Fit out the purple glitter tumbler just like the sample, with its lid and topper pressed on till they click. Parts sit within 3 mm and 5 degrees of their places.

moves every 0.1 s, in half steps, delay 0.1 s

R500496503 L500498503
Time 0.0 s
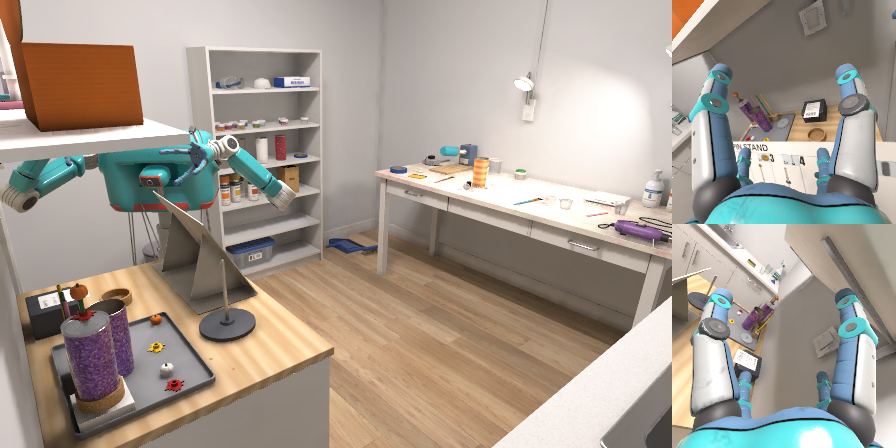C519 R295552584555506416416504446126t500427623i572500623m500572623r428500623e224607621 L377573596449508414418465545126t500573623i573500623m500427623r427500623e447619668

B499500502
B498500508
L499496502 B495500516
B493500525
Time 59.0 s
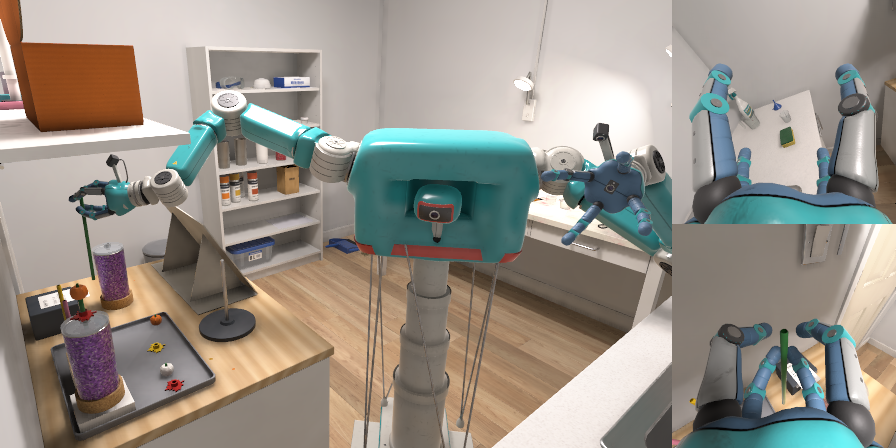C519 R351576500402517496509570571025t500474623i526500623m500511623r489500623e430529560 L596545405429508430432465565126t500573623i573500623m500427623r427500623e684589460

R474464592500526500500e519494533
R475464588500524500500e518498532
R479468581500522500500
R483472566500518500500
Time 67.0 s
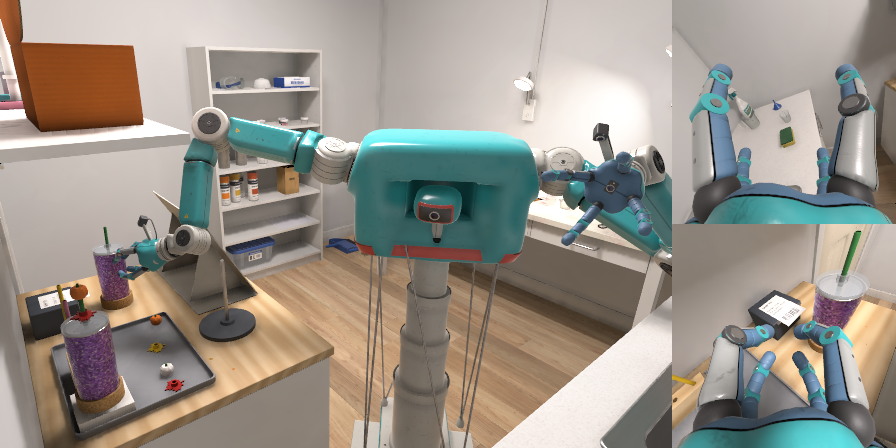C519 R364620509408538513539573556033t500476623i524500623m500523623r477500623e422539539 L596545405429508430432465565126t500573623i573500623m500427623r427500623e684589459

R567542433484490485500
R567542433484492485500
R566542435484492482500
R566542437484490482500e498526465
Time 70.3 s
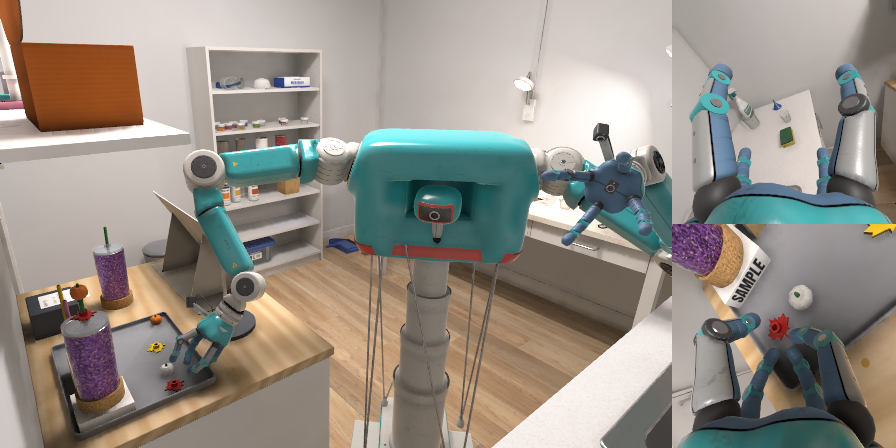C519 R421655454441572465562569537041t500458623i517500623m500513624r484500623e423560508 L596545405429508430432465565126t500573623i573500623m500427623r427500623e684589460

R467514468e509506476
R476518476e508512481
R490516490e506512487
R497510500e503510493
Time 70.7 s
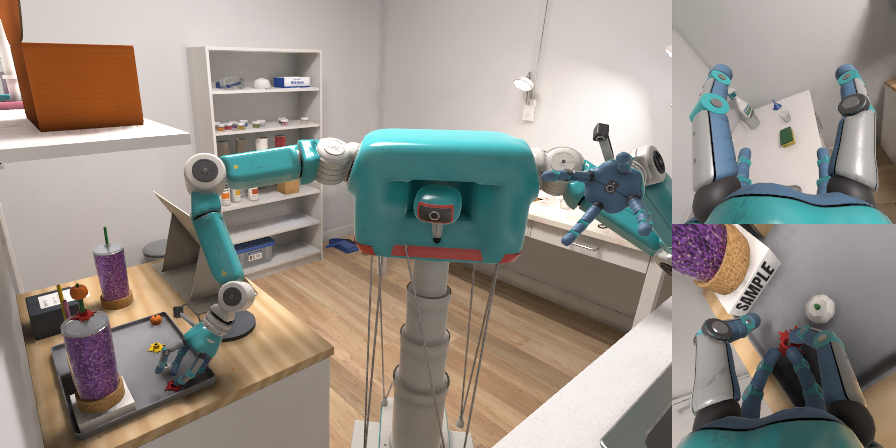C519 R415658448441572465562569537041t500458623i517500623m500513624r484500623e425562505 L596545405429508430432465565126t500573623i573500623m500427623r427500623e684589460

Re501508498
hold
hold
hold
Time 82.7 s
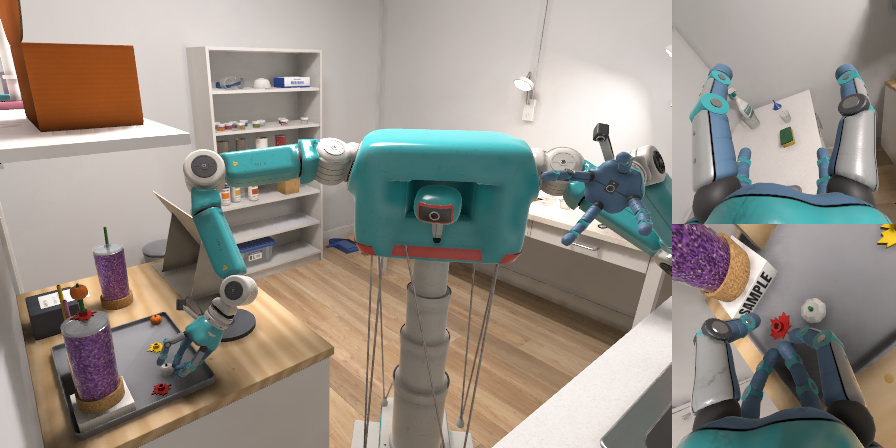C519 R416654450439572468564569533028t500458623i517500623m500500621r483500623e424559506 L596545405429508430432465565126t500573623i573500623m500427623r427500623e684589459

Rm500491494
Rm500492494
Rm500495495
Rm500496496
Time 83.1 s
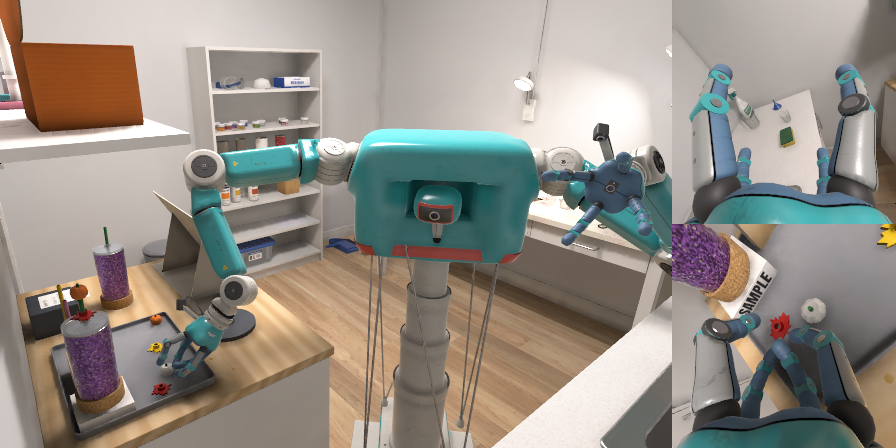C519 R416654450439572468564569533020t500458623i517500623m500492615r483500623e424559506 L596545405429508430432465565126t500573623i573500623m500427623r427500623e684589459

Rm500497497
Rm500498497
Rm500499497
Rm500499497
Rm500499497
R500498500m500498497
R494500495m500498497
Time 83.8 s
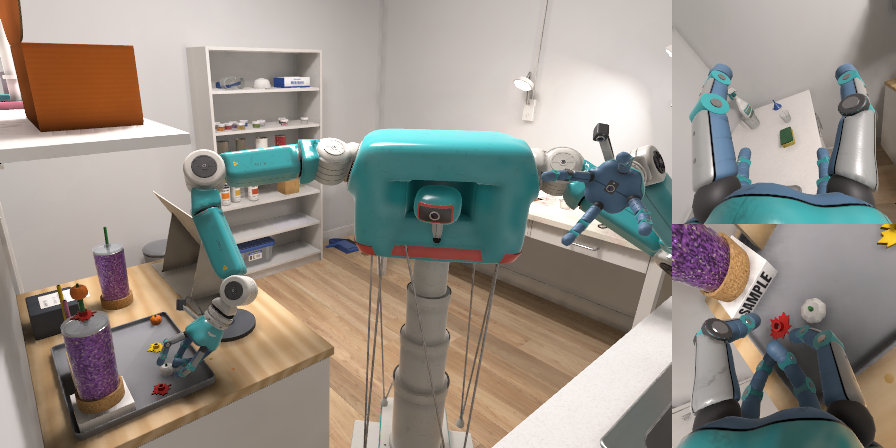C519 R416654450439572468564569533014t500459623i517500623m500486607r483500623e424559506 L596545405429508430432465565126t500573623i573500623m500427623r427500623e684589459

R483504489m500499497
R471512479m500499497
R464518474m500499497
R472520480m500499497
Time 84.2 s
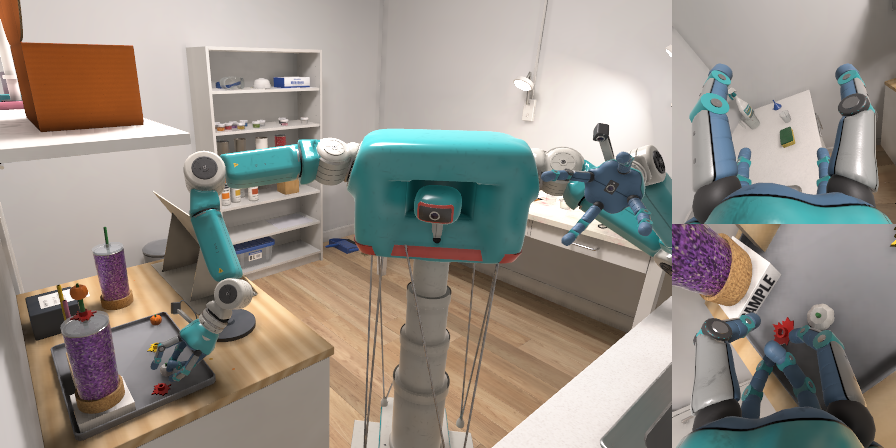C519 R412656448439572468564569533012t500459623i517500623m500484603r483500623e424561505 L596545405429508430432465565126t500573623i573500623m500427623r427500623e684589459

R486518492m500499497
R497510500m500499497
Rm500499497
Rm500499497
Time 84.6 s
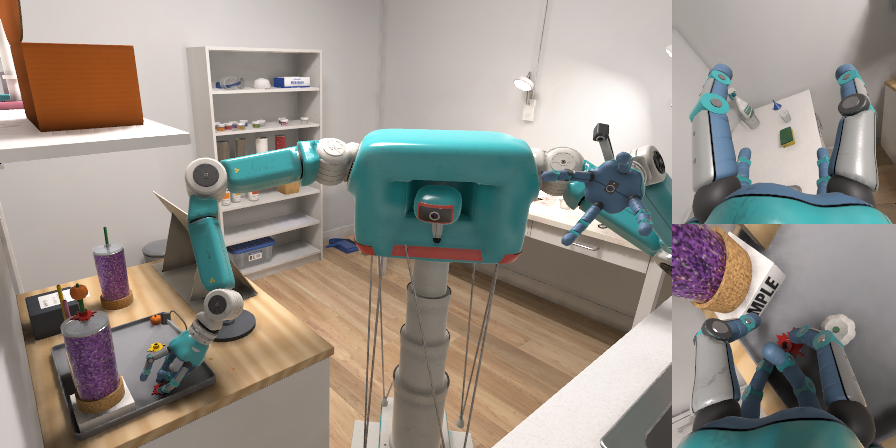C519 R408660445439572468564569533011t500459623i517500623m500483600r483500623e425564503 L596545405429508430432465565126t500573623i573500623m500427623r427500623e684589459

R500496500m500499497
Rm500500497
R500498500m500500497
R500502500m500500497
Rm500500497
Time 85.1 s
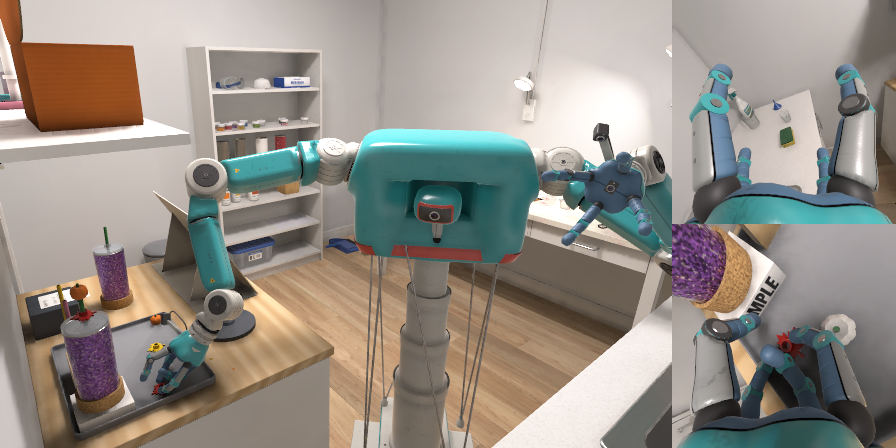C519 R408660445439572468564569533010t500459623i517500623m500482594r483500623e426564503 L596545405429508430432465565126t500573623i573500623m500427623r427500623e684589459

R500502503m500500497
R500502503m500500497
R500498500m500500496
hold
Rm500500497
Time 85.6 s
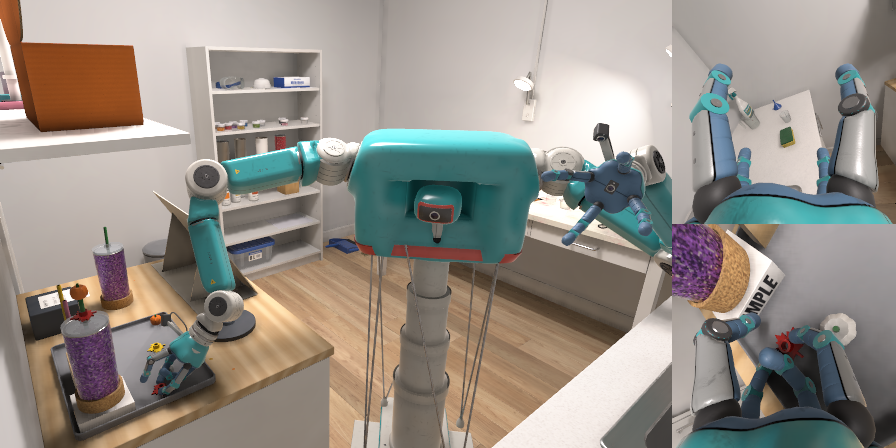C519 R408661445439572468564569533010t500459623i517500623m500482590r483500623e426564503 L596545405429508430432465565126t500573623i573500623m500427623r427500623e684589459

R500498503m500500497r500500501
Rm500500497
Rm500500497
Rm500500497r501500500
Rm500500497
R499496502m500500497r501500499
Rm500501497r500500499
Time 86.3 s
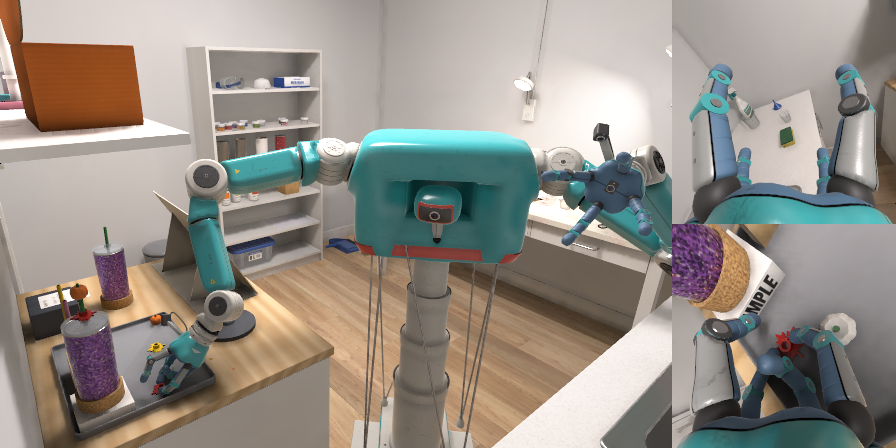C519 R408661445439572468564569533010t500459623i516500623m500482583r484500624e426564503 L596545405429508430432465565126t500573623i573500623m500427623r427500623e684589459

R500496500m500501497r499500499
Rr499500500
hold
Ri498500500r501500501
Ri495500500r505500500
hold
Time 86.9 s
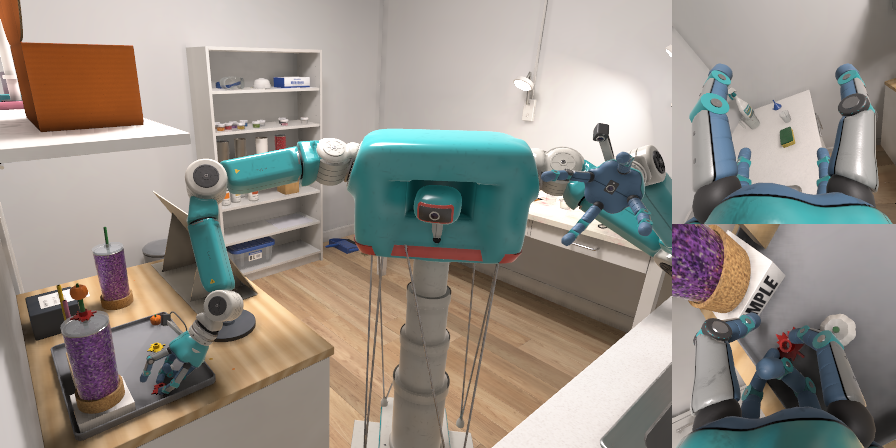C519 R408660445439572468564569533011t500459623i516500623m500483579r484500623e426564503 L596545405429508430432465565126t500573623i573500623m500427623r427500623e684589459

Ri495500500r505500500
Ri495500500r505500500
hold
Ri495500500r505500500
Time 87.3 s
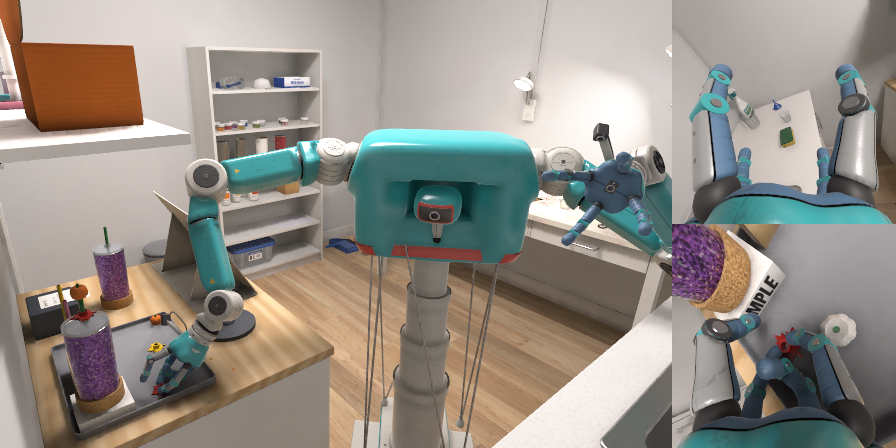C519 R408660445439572468564569533011t500459623i512500624m500483579r488500624e426564503 L596545405429508430432465565126t500573623i573500623m500427623r427500623e684589459

Ri494500499
Ri494500498r506500499
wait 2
R499490504
R494478511500504500500
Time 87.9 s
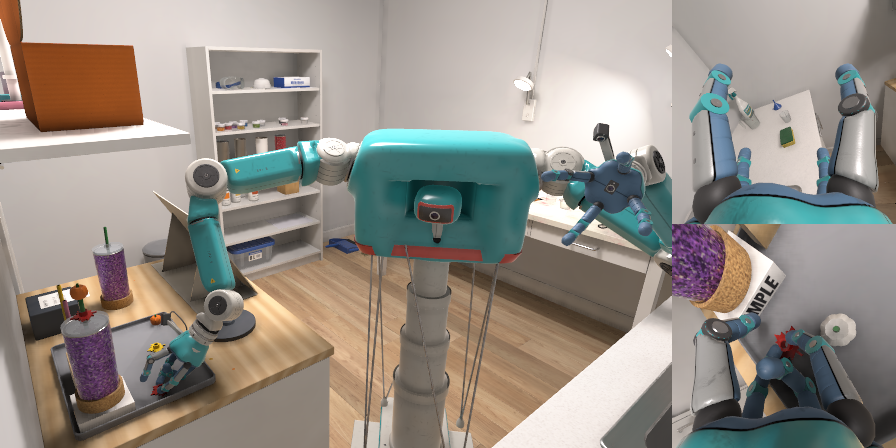C519 R408660445439572468564569533011t500459623i512500626m500483579r488500626e426564503 L596545405429508430432465565126t500573623i573500623m500427623r427500623e684589459

R479464526499512502500
R466454542500516500500
R456446557500520500500
R450442568500524500500
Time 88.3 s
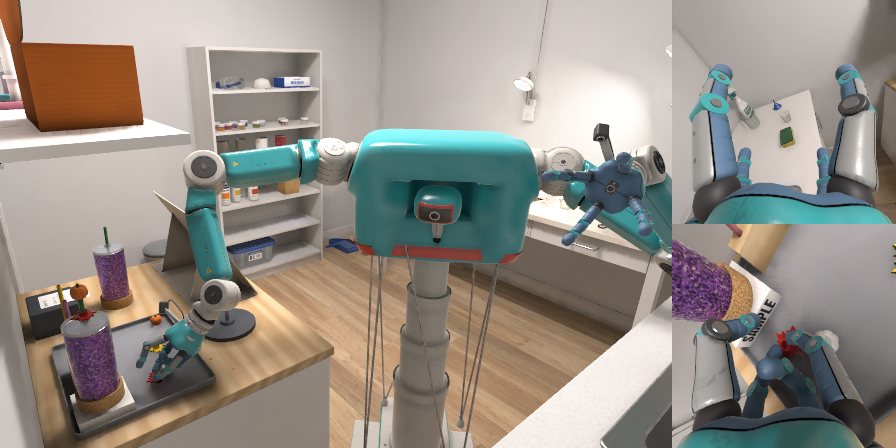C519 R404654450436572473566569529011t500459623i512500626m500483579r488500626e423559508 L596545405429508430432465565126t500573623i573500623m500427623r427500623e684589459

R449442572500524500500
R449444572500522500500
R450446575502522501500
R450448578500522500500
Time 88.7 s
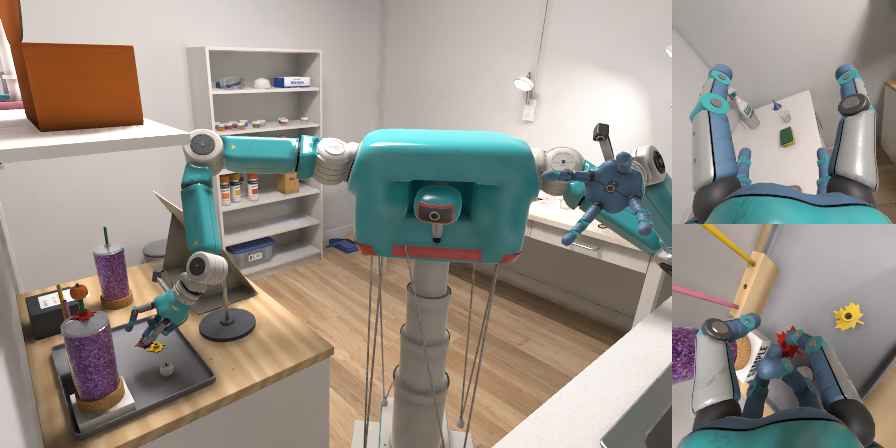C519 R393642466433572484570569517011t500459623i512500626m500483579r488500626e421548521 L596545405429508430432465565126t500573623i573500623m500427623r427500623e684589459

R450450578500520500500
R450452578500520500500
R450452578500520500500
R452452579500518500500
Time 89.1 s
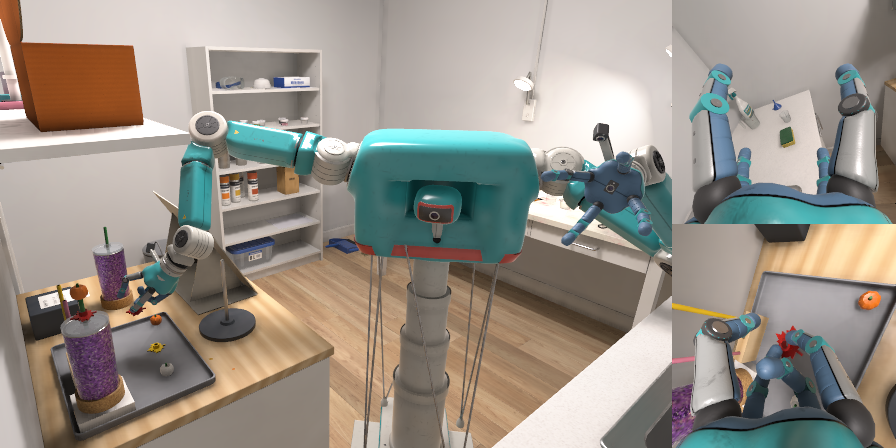C519 R382631483431572495572569505011t500459623i512500626m500483579r488500626e421540535 L596545405429508430432465565126t500573623i573500623m500427623r427500623e684589459

R452452579502518501500
R450452581502518501500
R452452579500516500500
R453452580500516500500
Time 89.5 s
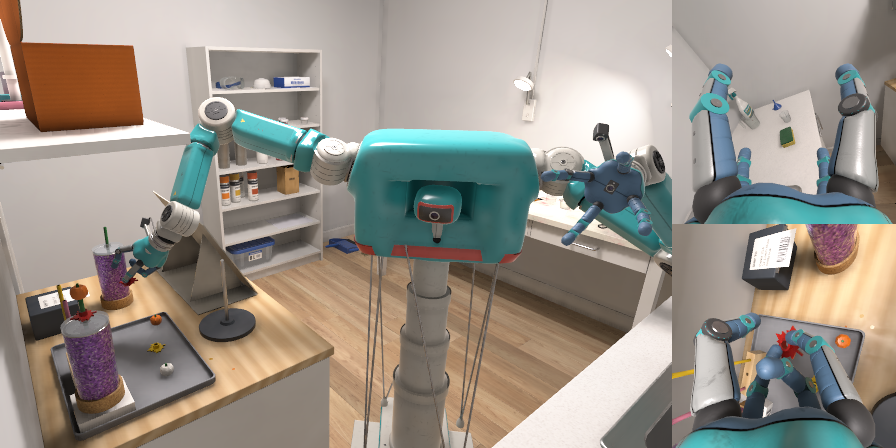C519 R371621500431572505572569496011t500459623i512500626m500483579r488500626e425532548 L596545405429508430432465565126t500573623i573500623m500427623r427500623e684589459

R453450580500516500500e522480549
R452450579500514500500e524484547
R453450578500514500500e523484542
R456448577500514500500
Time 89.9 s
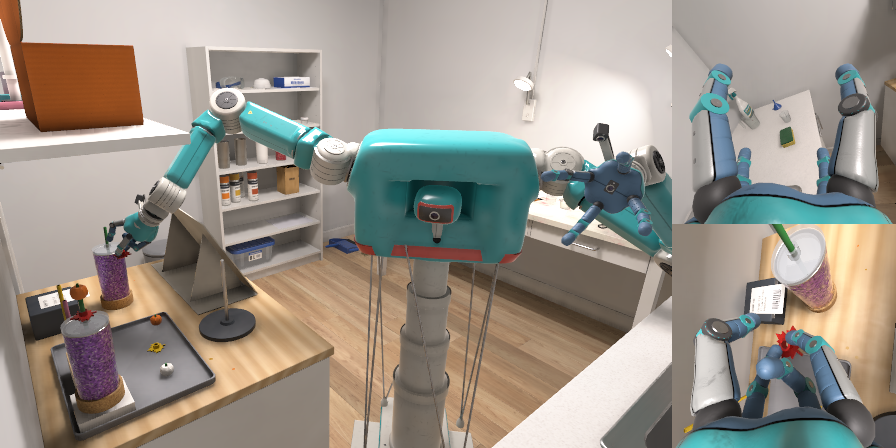C519 R362612516432572512571569488011t500459623i512500626m500483579r488500626e430528558 L596545405429508430432465565126t500573623i573500623m500427623r427500623e684589459

R460452568499512502500
R466460555500508500500
R475470537500504500500
R486480524
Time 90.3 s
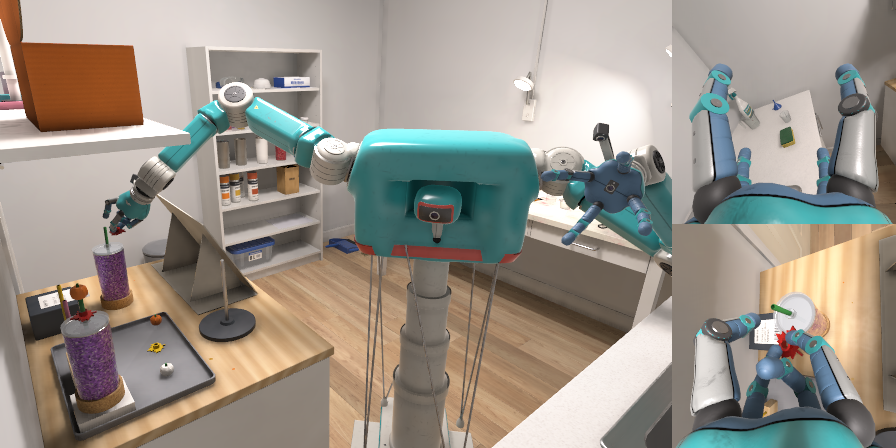C519 R352601533433572518570569481011t500459623i512500626m500483579r488500626e434525564 L596545405429508430432465565126t500573623i573500623m500427623r427500623e684589459

R494490511
hold
R500498500
hold
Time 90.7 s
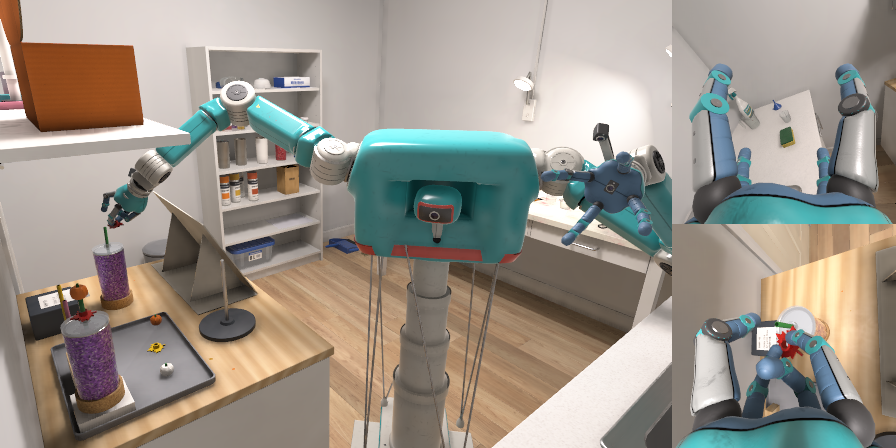C519 R350599536433572518570569481011t500459623i512500626m500483579r488500626e435524565 L596545405429508430432465565126t500573623i573500623m500427623r427500623e684589459

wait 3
R490498502
R481498505
R468498505
R459498506
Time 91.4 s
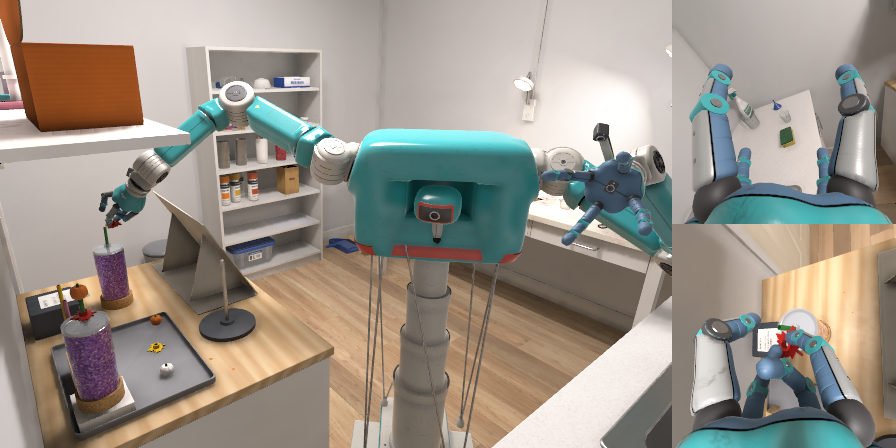C519 R348599536433572519570569481011t500459623i512500626m500483579r488500626e434524564 L596545405429508430432465565126t500573623i573500623m500427623r427500623e684589459

R465504505
R482508503
R493504502
R499500502
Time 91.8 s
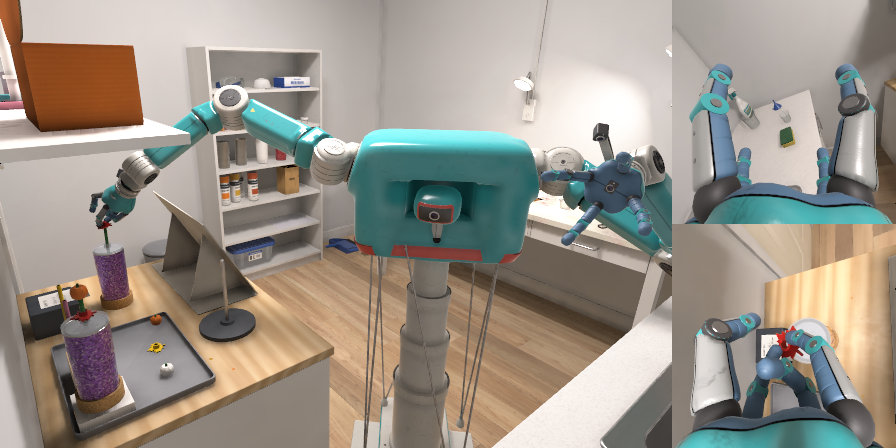C519 R341600537433572519570569481011t500459623i512500626m500483579r488500626e431526560 L596545405429508430432465565126t500573623i573500623m500427623r427500623e684589459

hold
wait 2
R502500501
R500502500
R499504502
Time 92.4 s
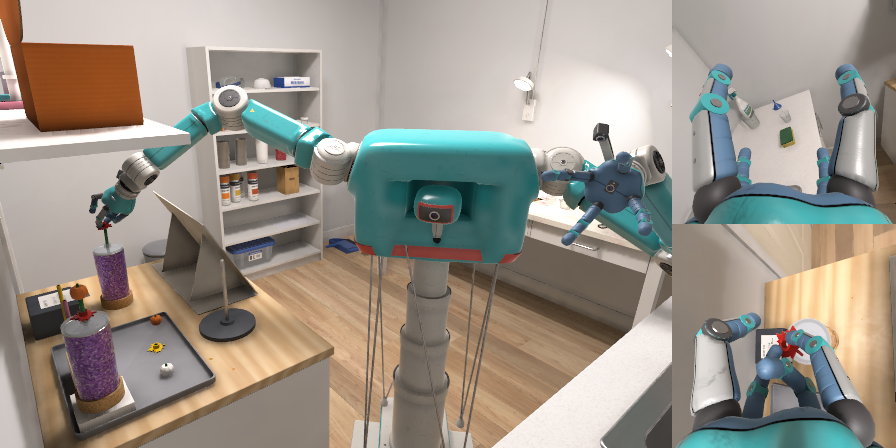C519 R341601537433572519570569481011t500459623i512500626m500483579r488500626e431527560 L596545405429508430432465565126t500573623i573500623m500427623r427500623e684589459

hold
R502502501
R500502500
R500502500
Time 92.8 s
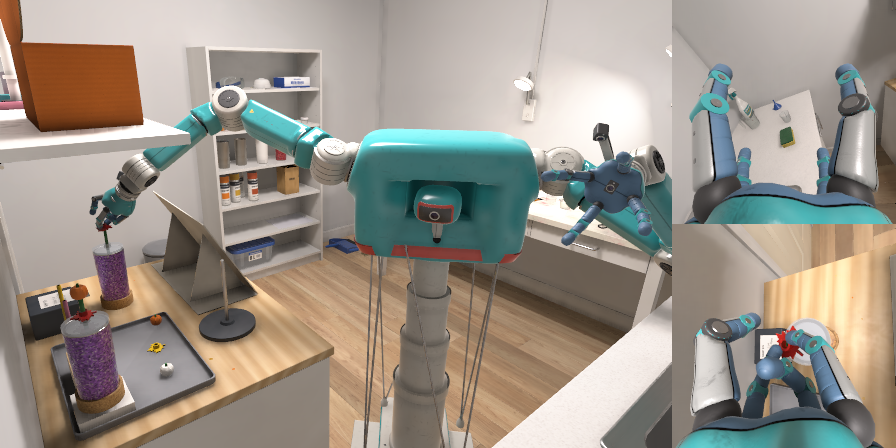C519 R341601537433572519570569481011t500459623i512500626m500483579r488500626e431527559 L596545405429508430432465565126t500573623i573500623m500427623r427500623e684589459

R500502500
R500504500
R499504502
R499504502
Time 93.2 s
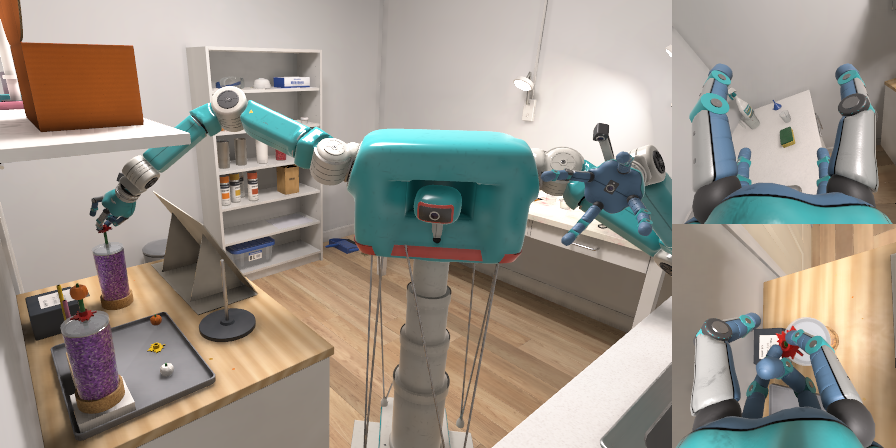C519 R341603537433572519570569481011t500459623i512500626m500483579r488500626e430527559 L596545405429508430432465565126t500573623i573500623m500427623r427500623e684589459

R502504501
hold
hold
hold
R499508502
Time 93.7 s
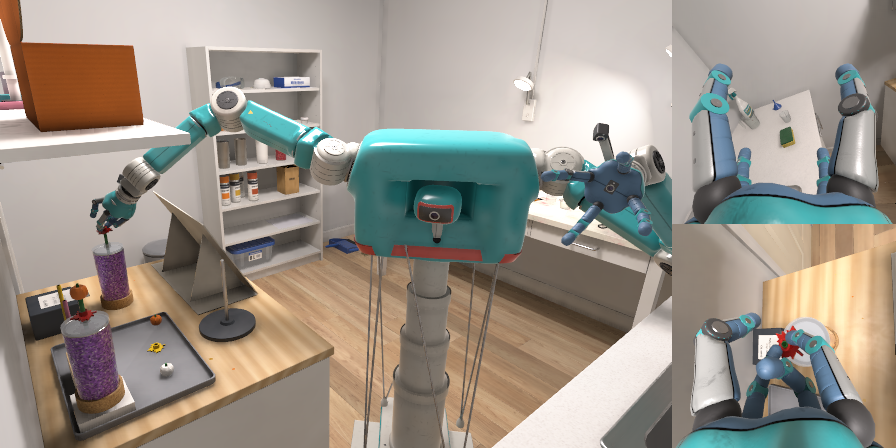C519 R341604537433572519570569481011t500459623i512500626m500483579r488500626e430527559 L596545405429508430432465565126t500573623i573500623m500427623r427500623e684589459

R499520502
R497530500
R496534502
R497530503
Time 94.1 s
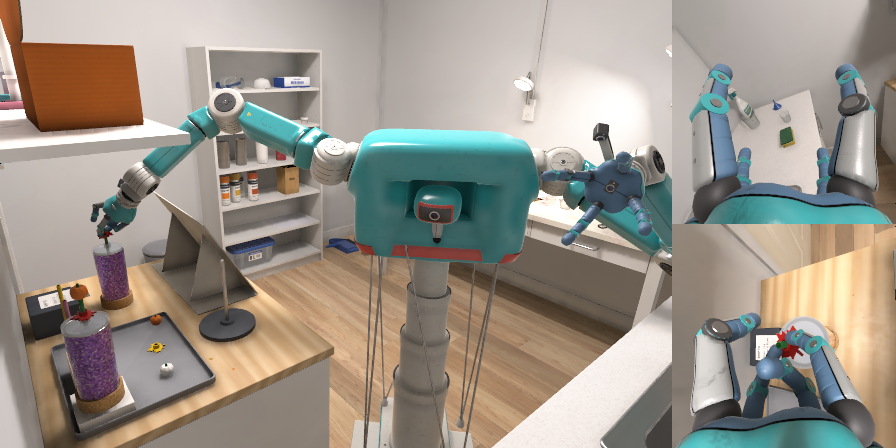C519 R341607537433572518570569481011t500459623i512500626m500483579r488500626e429529556 L596545405429508430432465565126t500573623i573500623m500427623r427500623e684589459

R499522502
R500512500
hold
hold
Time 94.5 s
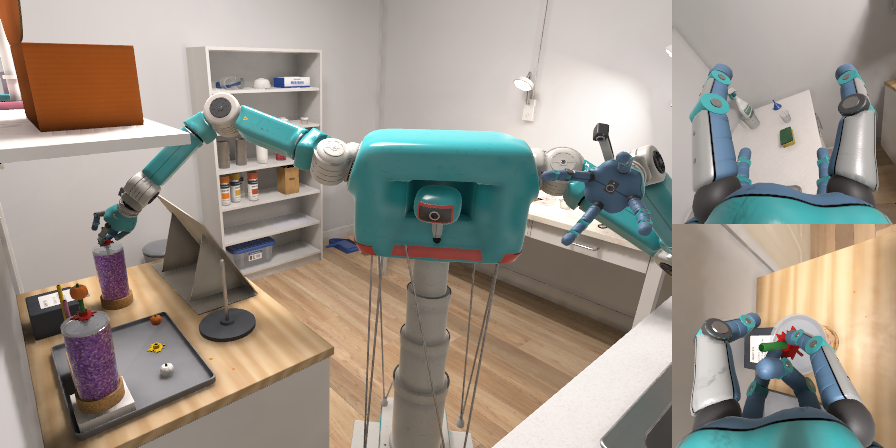C519 R340613537433572518570569481011t500459623i512500626m500483579r488500626e427530553 L596545405429508430432465565126t500573623i573500623m500427623r427500623e684589459

hold
hold
R499500502
hold
